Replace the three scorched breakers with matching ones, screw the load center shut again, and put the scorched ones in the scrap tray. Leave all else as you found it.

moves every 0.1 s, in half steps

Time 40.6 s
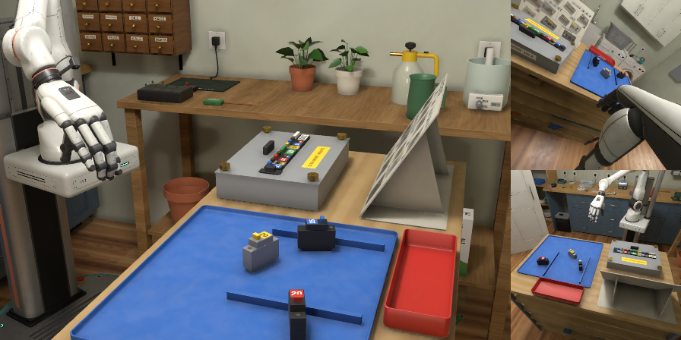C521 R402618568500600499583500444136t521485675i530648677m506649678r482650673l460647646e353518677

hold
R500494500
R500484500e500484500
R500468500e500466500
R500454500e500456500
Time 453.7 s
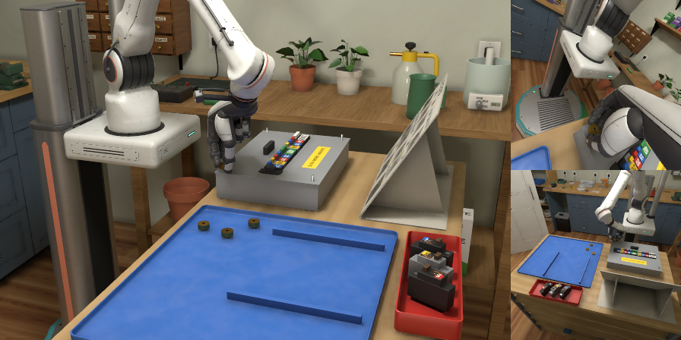C521 R479627590500600500457500590020t520545677i534585678m508586677r486559580l469559572e441504624

R500500500502398499500t500498500i500503500m500503500
R500498500501396502500t500497500i500504500m500504500
R500500500498396501500t499497499m500502500
R501500502498396501500i500502500r500500501l500500501
R498498501498396501500i500501500r500499503l500499502
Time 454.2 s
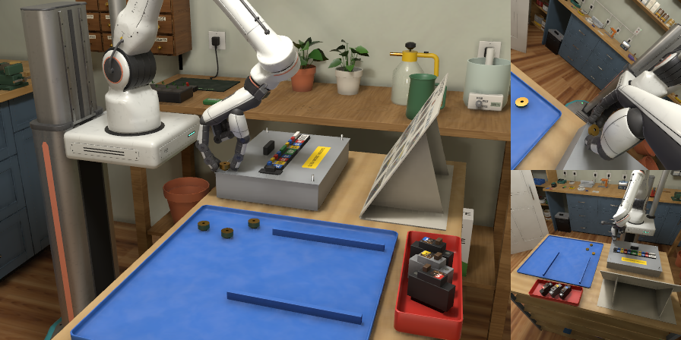C521 R479628590501600500403501525027t521542676i534589678m508590677r486559580l469559572e444501635

R498498501498396501500t500499500i500501500
R498498501498396501500i500501500m500501500r500500505l500500504
R498498501500396500500t500500501m501502501r500500505l501498506
R498498501500396500500r500500505l501498506
R498500501499402498500t500502501i500498501m501499501r500498508l501497507
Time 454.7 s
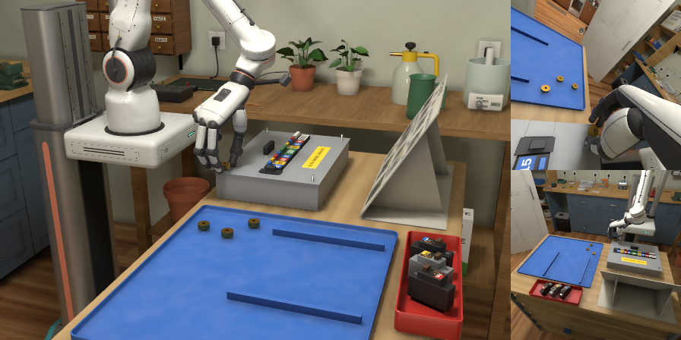C521 R479627590500600501433501426029t521541677i534591678m509591678r486558588l469557580e428494649

R498500501499434498500t500506500i500496500m500496500r500499506
R497500503497470500500i500495500m500495500
Rt499501500i500494500m500495500
Rm500495500
R499502498500500500500t499505498i500500499m500500499
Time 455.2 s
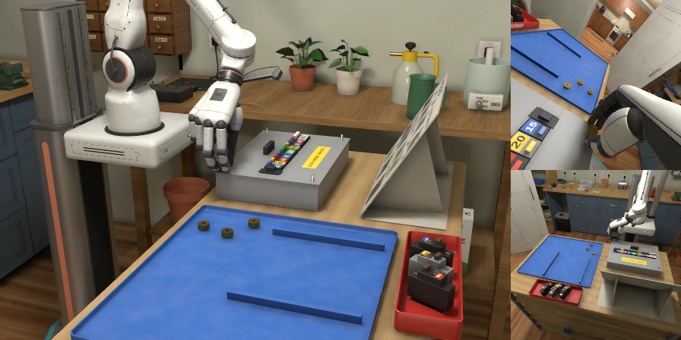C521 R480627590500600500459500409020t522543677i534584678m509585678r486557593l469555584e420492653

Rt500510497i499499498m500499498r500500497l501501497
Rt500515496i499497498m500498498r500500496l501501496
R497500500500508500500m500496499r500500496
R497500497500546500500r500500496l501501496
R497498497498586501500t500512497r500500496
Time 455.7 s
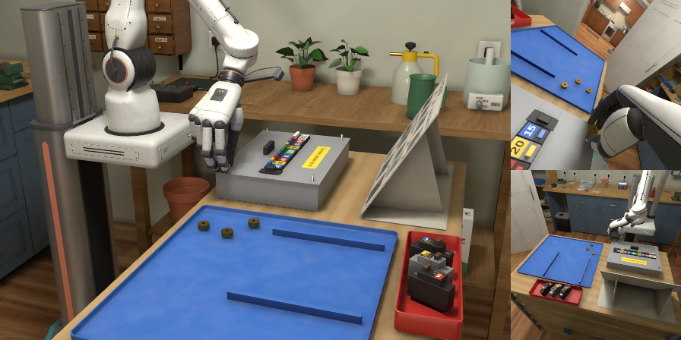C521 R480627590500600500447500415017t522545676i533584677m509584677r486557589l470556580e424493651

R499500498498604501500r500501496l501501497
R499500498500608500500t502513497r500501496l500501497
R497498497500608500500r499501496l500501497
R497500497501606502500
R499500498503606500500r499501497l500501497
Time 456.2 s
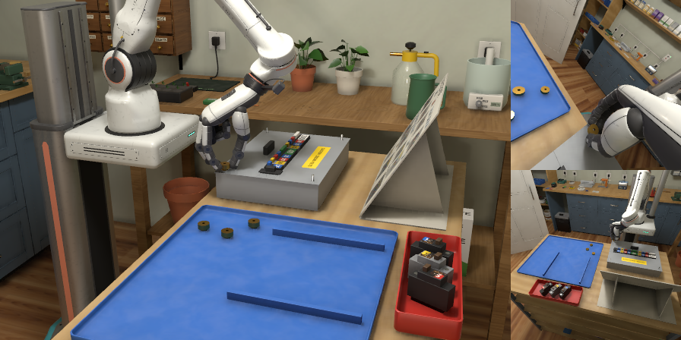C521 R480627590500600499400500497017t520546677i533584677m509585677r486558583l470558575e443500638

R497500500502608499500
R497500500502606499500
R497500500502608499500t504511497i499496499m499496498r500502498l500501499
R497498500502606499500
R497498500502600499500t503508498i499497499m500497499r500501499
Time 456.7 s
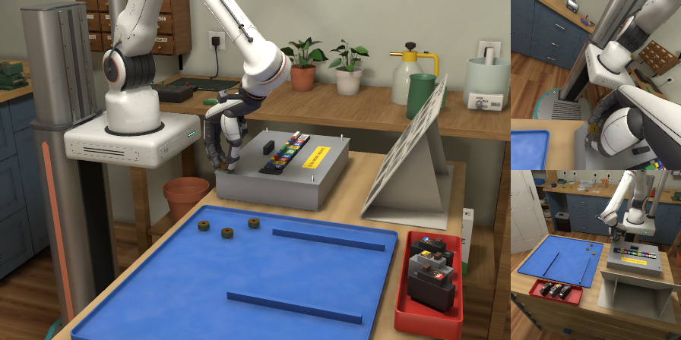C521 R480628590499600500444500583017t521547676i533585677m509585677r486560580l469560572e443504625

R498498501502564499500t500503500i500499500m501499500r500499501l500499500
R498498501500518497500t499499500i500500499m501501500
R498498501500460497500t499499500i500501500m500502500
R498500501500416497500t499498500i500502500m500502500
R498500501500398500500t500498499i500503500m500503500l501500500
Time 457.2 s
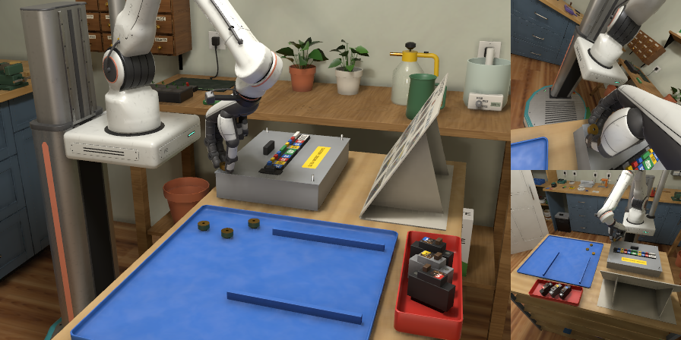C521 R480627590501600500441500581021t521545677i534586677m509587677r486559581l468559573e443504625

R498500501498396501500t499496500i500504500m500504500
R498500501498396501500i500502500m500503500
R500498500498396501500t499497500
R500500500500396503500
R498500501500396503500r500499502l501499502
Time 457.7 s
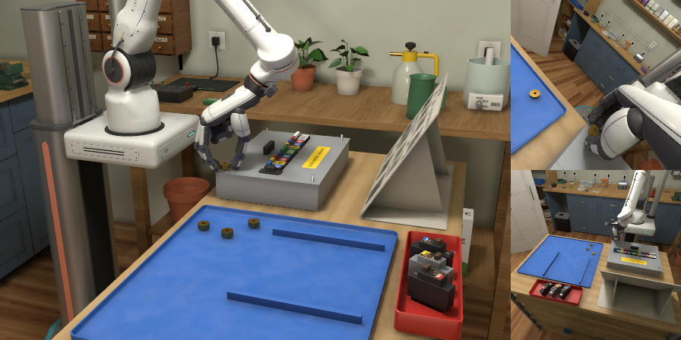C521 R480628590500600501400501495028t521541676i534589677m509591677r486559581l469559573e442499638

R498500501498398501500t500499500i500501500r500499503l500499502
R498500501499396498500
R498500501499396498500r500500502l501500502
R497500503498404501500t500501501i500499501m500498501r500499511l502498510
R497500503498436501500t500504501i500497501m500496501
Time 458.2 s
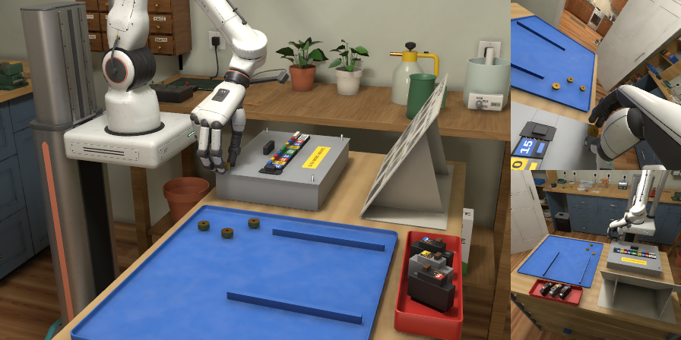C521 R480627590499600501447500415028t522541676i534590678m509591678r486558586l470557577e424493651

R498500501499468498500i500496500m500495500
R498500501499490498500t499501500i500494500m500494500
Rt499504498i500499499m500499499r500500499
Rt500508498i500498499m500499499r500500497l500500498
Rt500512497i499497499m499497498r500500496l500500496
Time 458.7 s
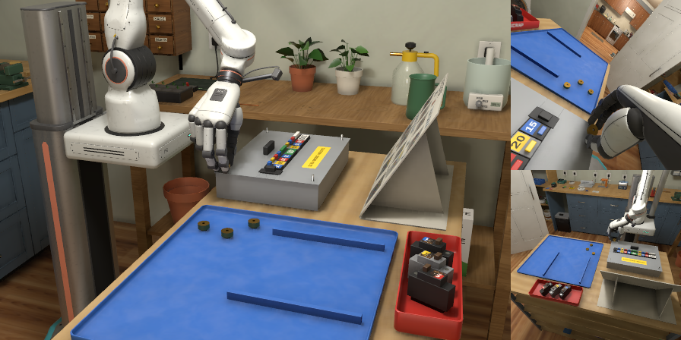C521 R479627590500600500459500409020t522544676i534586677m509585677r486557593l470556584e420492653

R499500498500508500500t501513497i499496499r500500496l501500496
R497500497500544500500i499495499m500496499r500500496l501501496
R497500497500584500500t501513497r500500496l501501496
R500500497498604501500r500501496
R499500498498608501500r500501496l500501497
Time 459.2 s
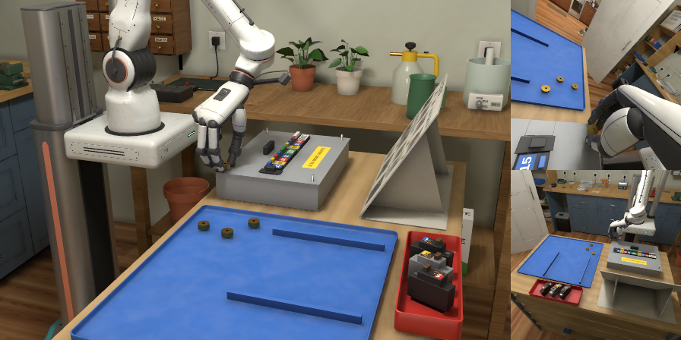C521 R480627590500600499420500441017t521545677i533584678m509583677r486557586l470557578e433495647

R499500498501608502500r500501496l500501497
R497500497503608500500r499501496l500501497
R497500497502608499500
R499500498500606500500t503513496i499495498r499501497l500501498
R499500498502608499500
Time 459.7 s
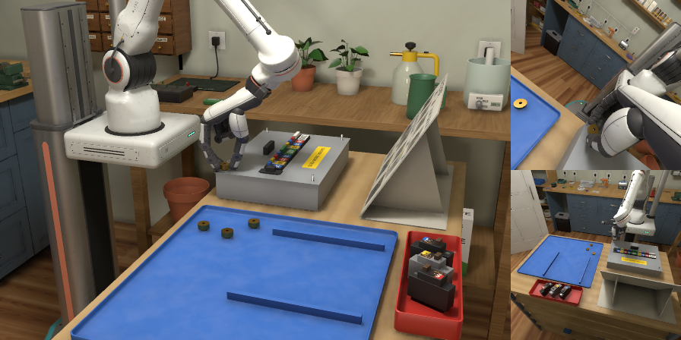C521 R480628590499600499407500536017t520546676i534585678m509584677r486558581l470558574e445502632

R499500498502608499500m499496498r500502498l500501498
R497498500502606499500
R497498500502600499500t503508498i499495499m500497499
R497498500500564497500t501503500i500498500m501499500r500499500l500500501
R497498500500518497500t500499500i500501500m501501500
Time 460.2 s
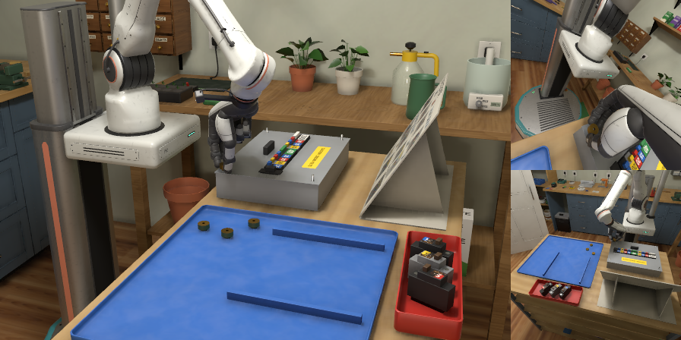C521 R480628590499600500468500595018t521546676i534585678m509584677r486560580l469559572e440504623

R497498500500460497500t500499500m500502500
R497500500500416497500t500499499i500502499m500502500
R498500501500398500500t500498500i500503500m500502500
R500500500500396500500t499496500i500504500m500504500
R500498500500396500500
